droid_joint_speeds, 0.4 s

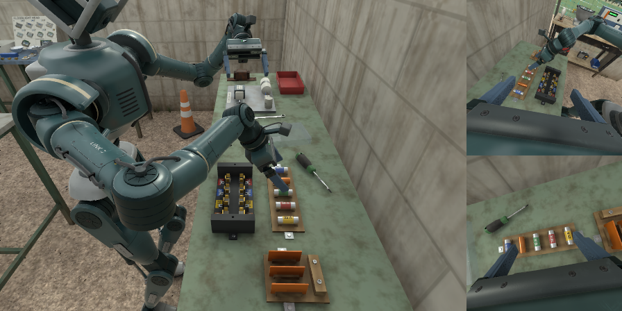R joints 87 43 -92 109 -124 72 72, 543 -152 144, 55 4 -83, 1 -100 -4, 110. L joints 53 37 -19 107 -79 87 -24, 454 113 329, 12 -86 -50, -99 -15 3, 110. Torso joints 453. Camera 437 -706 623, -3 80 -61, 100 3 -2

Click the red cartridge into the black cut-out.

[0.11, -0.04, -0.17, -0.01, -0.04, -0.03, 0.07, 0.00, 0.03, 0.00, 0.00, -0.01, 0.01, 0.01, 0.02, 0.00, -0.009]
